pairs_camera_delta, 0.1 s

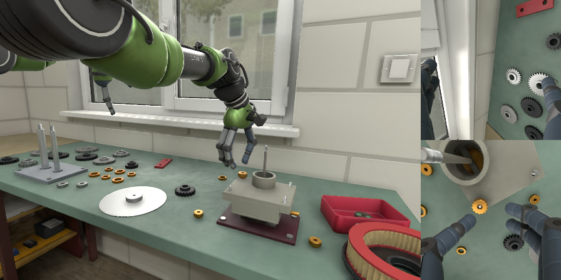R 72 53 598, -2 98 21, -78 11 -61, 37, tips 0 -28 145, 12 26 147, -12 26 147. L -348 -169 900, 27 58 77, -33 80 -49, 126, tips 0 75 145, 12 -74 147, -12 -74 147. Base. Camera 315, 2 -98 -21

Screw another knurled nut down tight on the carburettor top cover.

R: position x=-52 y=+21 z=-19 rotation rx=-0.2 ry=+12.2 rz=+2.6 grip=+1 thumb thumb_x=+0 thumb_y=+0 thumb_z=+0 index index_x=+0 index_y=+0 index_z=+0 middle middle_x=+0 middle_y=+1 middle_z=+0 | L: position x=+0 y=+0 z=+0 | base forward=+0 left=+0 turn_left=+0.0
